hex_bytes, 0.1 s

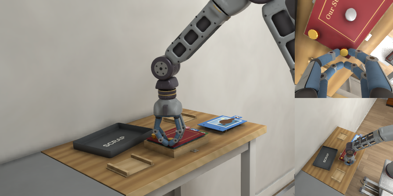R 49 436 1155, 0 100 0, 97 0 -22, 17, tips 18 -16 147, 18 17 147, -18 6 143, -18 -7 143. Base. Camera 492, -1 24 97, 100 6 0

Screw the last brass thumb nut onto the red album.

8037FD7FB80180180CD548007EE7FF8008118028008128018007E1804800800800
